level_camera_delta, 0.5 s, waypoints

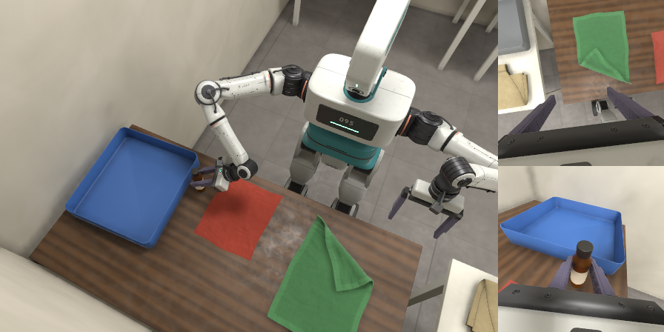R -240 1277 651, -81 56 15, 19 0 98, 41. L 483 1057 376, -9 98 -18, -89 0 45, 128. Base. Camera 1371, -2 87 48, 100 2 0

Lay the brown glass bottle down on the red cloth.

R529481473488506466490 L500499500 B500500500
